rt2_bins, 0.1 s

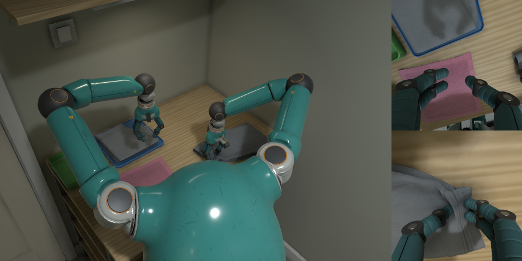R 411 -197 821, -1 1 -100, -27 96 1, 17, tips 0 -14 146, 12 20 147, -12 19 147. L 466 59 959, 0 0 -100, -8 -100 0, 26, tips 0 22 145, 12 -21 146, -12 -21 146. Base. Camera -436 239 1820, 68 -28 -67, -35 -94 4

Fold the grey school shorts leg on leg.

0 128 127 128 128 128 128 245 128 129 128 128 127 128 128 126 128 128 128 128 128 128 128 202 128 128 128 128 128 128 128 128 128 128 128 128
